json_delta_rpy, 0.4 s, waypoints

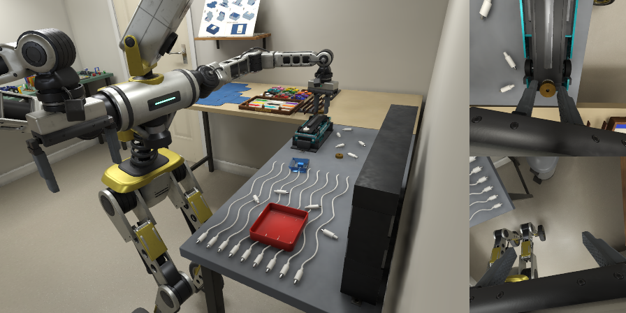R 296 -338 258, 0 0 -100, 0 -100 0, 110. L 322 622 96, 0 0 -100, -100 8 0, 34. Base. Camera 825 -531 510, -59 68 -45, 78 63 -7

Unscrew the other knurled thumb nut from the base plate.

{"right": {"position": {"x": -0.3, "y": -0.1, "z": 0.0}}, "left": {"position": {"x": 0.6, "y": -0.8, "z": 0.0}, "rotation": {"roll": 0.2, "pitch": -0.2, "yaw": -55.1}}, "base": {"forward": -0.1, "left": -0.1, "turn_left": 0.0}}
